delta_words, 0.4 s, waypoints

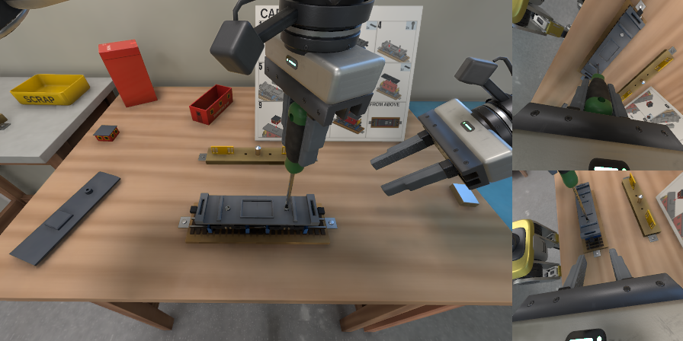R 201 254 221, -71 71 3, 5 1 100, 43. L 54 184 208, 1 100 0, -42 0 91, 32. Base. Head 0 48. Camera 386, 0 74 67, 100 0 0

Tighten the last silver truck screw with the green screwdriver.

R away 1 L up 8 ccw 22 close 10 B500500500 E498496
